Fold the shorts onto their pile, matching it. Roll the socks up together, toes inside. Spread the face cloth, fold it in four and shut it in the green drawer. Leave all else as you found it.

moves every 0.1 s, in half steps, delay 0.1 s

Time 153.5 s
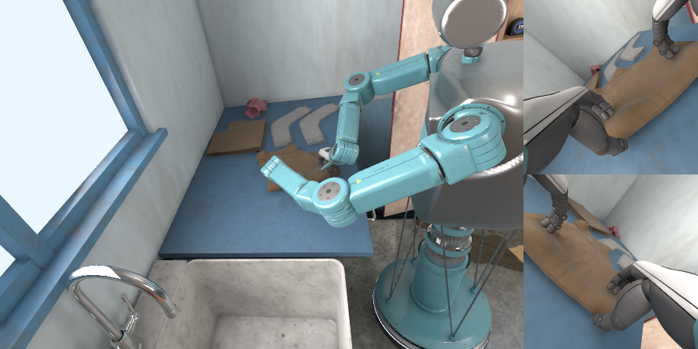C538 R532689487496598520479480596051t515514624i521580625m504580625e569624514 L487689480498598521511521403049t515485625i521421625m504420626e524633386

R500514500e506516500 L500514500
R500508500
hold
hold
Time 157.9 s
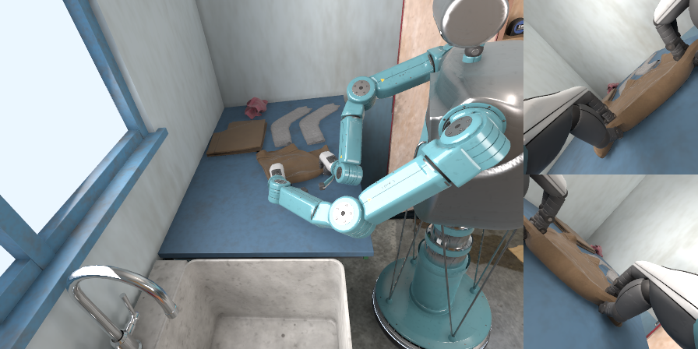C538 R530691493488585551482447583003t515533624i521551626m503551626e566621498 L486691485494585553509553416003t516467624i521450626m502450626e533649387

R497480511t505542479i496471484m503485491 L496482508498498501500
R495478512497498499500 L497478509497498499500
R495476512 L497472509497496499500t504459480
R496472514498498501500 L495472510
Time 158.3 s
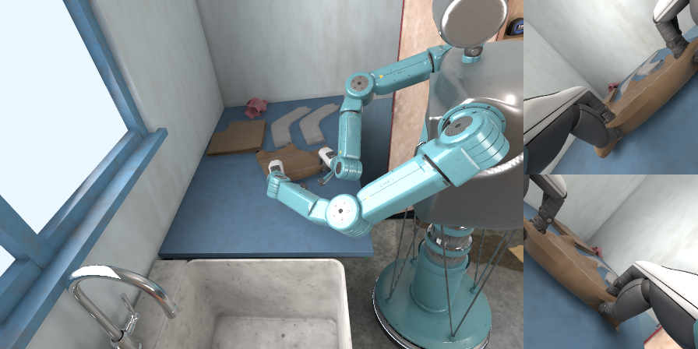C538 R530687495488585550480448583002t515533624i521551626m503550626e566617502 L486688487494586551511552415002t516467624i521450626m504450626e532646387

R495470516500498500500e495468518 L494470508498498501500
R493468517499498498500 L495468510498498501500
R495468516497498499500 L495466510498496501500
R493464519498496501500 L495464512500496500500e483466499
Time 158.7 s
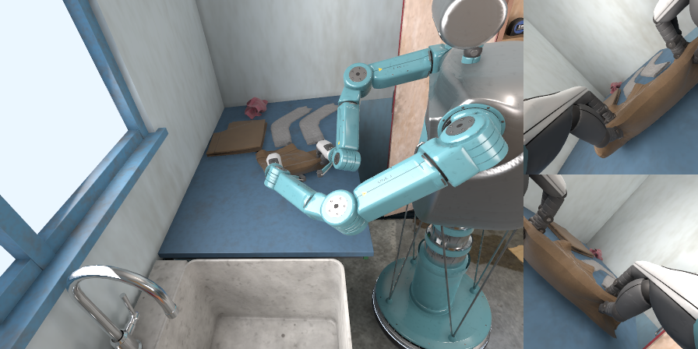C538 R529681498488586549479449583002t515533624i522551626m503550626e565611506 L484681489493586550512550415002t516467624i521450626m504450626e528642386

R494462521500494500500 L497462511500494500500e483464499
R492460521500492500500e506470534 L495458512500490500500
R493458523500490500500e508472539 L494456514500490500500
R491454526500490500500e511466541 L494454514500490500500
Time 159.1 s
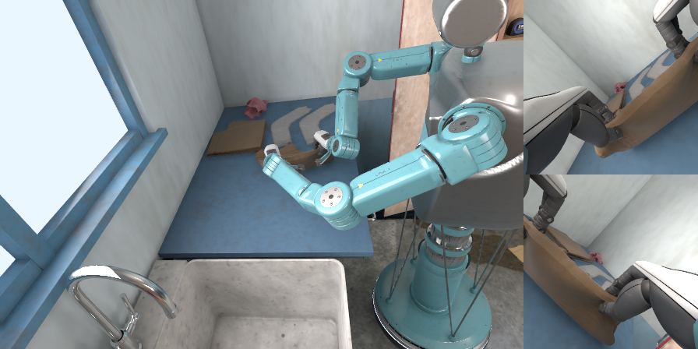C538 R527673502485587548475450583002t515533624i522551626m503550626e566604512 L484673492490587549517550415002t516467624i521450626m504450626e525635385

R490452528500490500500 L494452514500490500500
R488450529502490499500m503485491 L493450513500490500500
R489448531502490499500 L493448513500490500500
R487448531500490500500 L492446513500490500500
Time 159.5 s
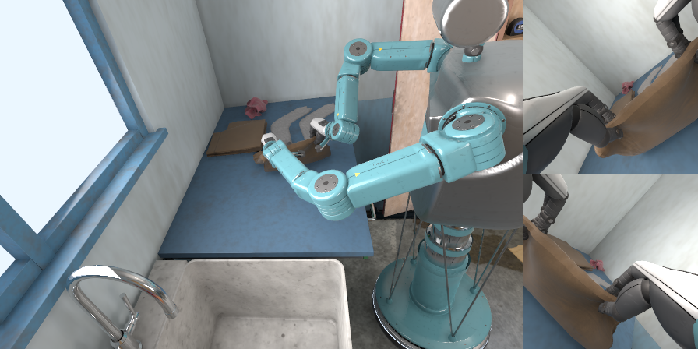C538 R525663508482587547468450581002t515533624i522551626m503550626e568596520 L482663495486587548523550416002t516467624i521450626m504450626e521626386

R488448533500490500500 L492448515499488498500
R486448534500488500500m502484491 L494448514500488500500
R484450535501486502500e527452531 L493450513503486501500e497492505
R483450533503484503500 L493448513503484501500e497492509
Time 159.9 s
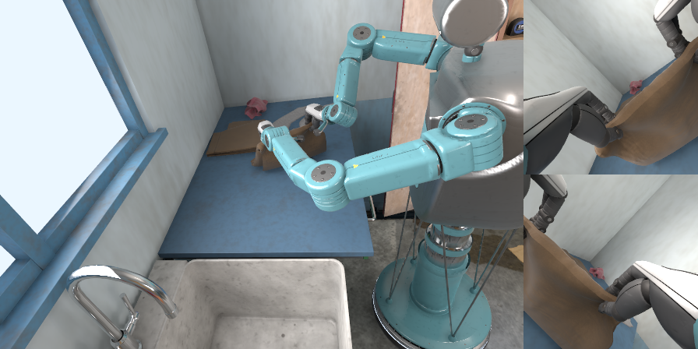C538 R522651515478587545462450578002t516533624i522551626m503550626e573586529 L480652498483587547529550418002t516467624i521450626m504450626e520620388

R482448535505482503500 L493448513503482501500e498494513
R479446538505480503500 L493446513505480503500e500498515
R477448539503480503500 L493448511506478505500
R474448538503480503500 L490448509506478505500
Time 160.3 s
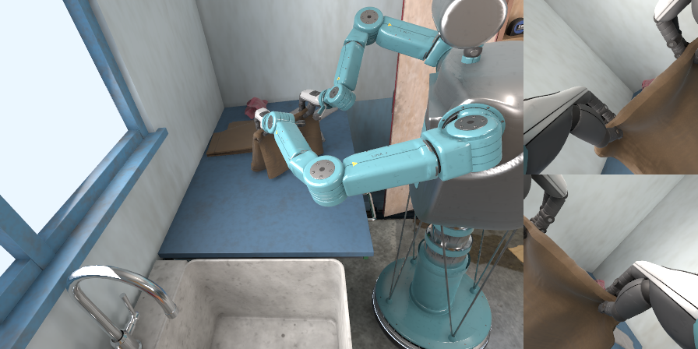C538 R517640523471585544453447571002t516533625i522551626m504550626e580577535 L479640500476585546539552424002t516467624i521450626m504450626e519619390

R472452538505478503500 L491450511505478503500
R470454539506478505500 L490454509505478503500
R470460537504480505500 L492460509506480505500
R470464532504480505500 L492466509506480505500
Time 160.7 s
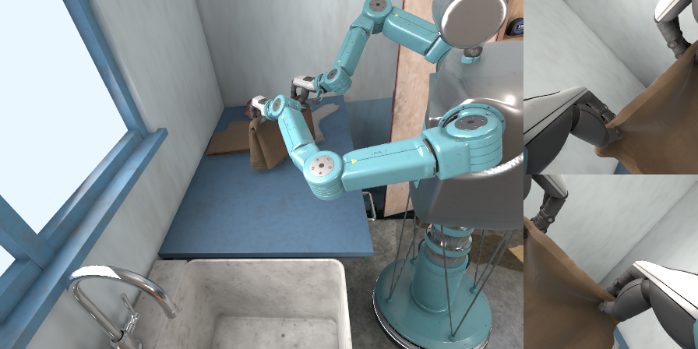C538 R511630531462583541444444561002t516533625i522551626m504550626e589571543 L476630502466583544550556434002t515467624i521450626m504450626e520619395

R470472531504480505500e530510535 L492472509504480505500
R470478531504478505500e530514535 L494478508504478505500
R467482529504478505500e526514529 L494482506504478505500
R466484525504476507500 L494484506504478507500
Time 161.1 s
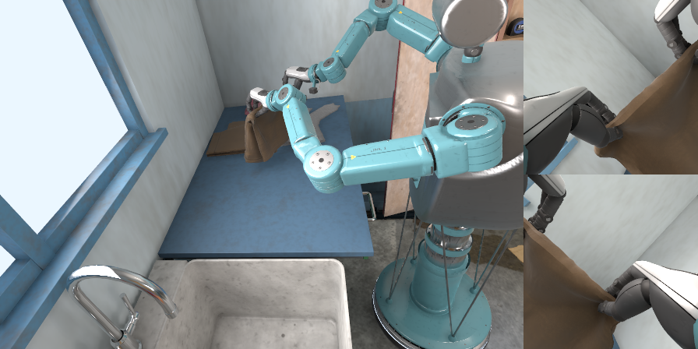C538 R504623538453580537437441550002t517533625i522551626m504549626e596572550 L474623504457580541557560444002t515467624i521450626m504450626e521619401

R466486524502476508500e522526529 L494484506504476507500
R466488524502478508500e519530527 L495488506504476507500
R466488524502478508500 L495488506504478507500
R465488522502478508500 L495490506504478507500
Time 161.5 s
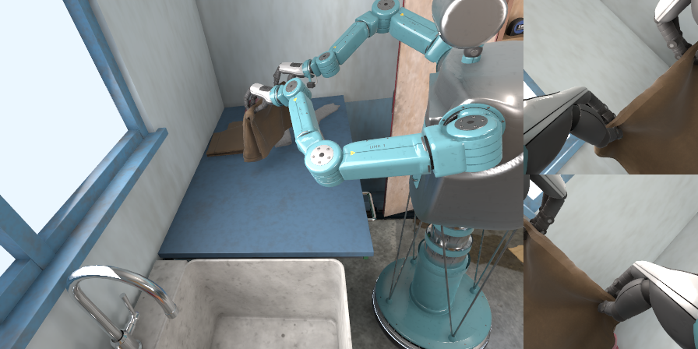C538 R496620543444577530432436538002t517533625i522551626m504549626e600577556 L472620505447577536563564456002t515467624i521450626m504450626e522619407

R466492519502480508500 L493492504504480505500
R466494519504480507500 L495494504502480506500e508490527
R468494517504480505500 L495494504502482506500
R467494515502482506500 L495494504504482505500
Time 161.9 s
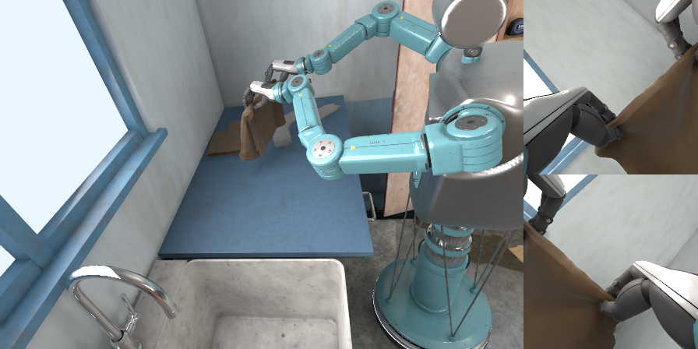C538 R488618548436574523431432525002t517533625i522551626m504549626e601581558 L471618506439574529566567468002t515467624i521450626m504450626e525618413

R469496514502484506500 L495498504504482505500
R475500512502486506500 L497500503502486506500
R485500507501492504500 L498500501501492504500
L500498500
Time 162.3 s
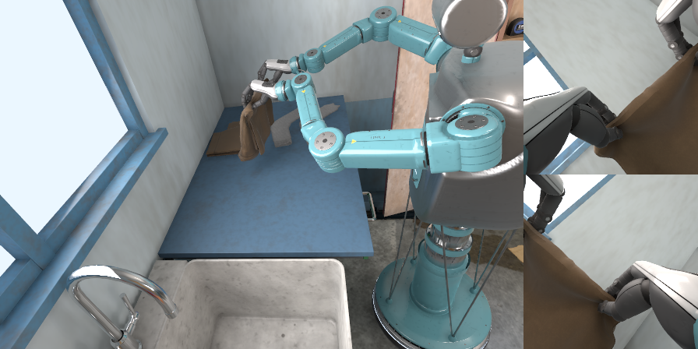C538 R481618550431571516431430516002t517533625i522551626m504549626e600585558 L469618507433571522567570477002t515467624i521450626m504450626e527618419

hold
hold
hold
hold
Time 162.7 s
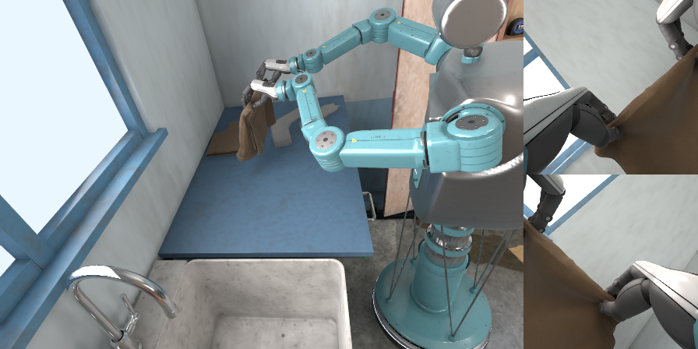C538 R480618550431571515431429515002t517533625i522551626m504549626e599586558 L469618507432570522567571478002t515467624i521450626m504450626e527618419

R502498499
hold
hold
hold
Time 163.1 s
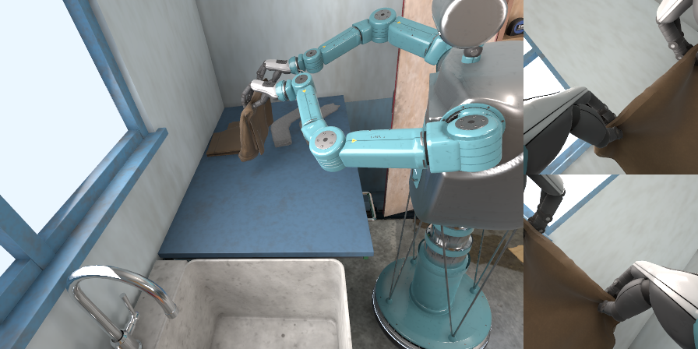C538 R481618550431571515431429515002t517533625i522551626m504549626e599586559 L469618507433571522567571478002t515467624i521450626m504450626e527618419

hold
hold
hold
hold
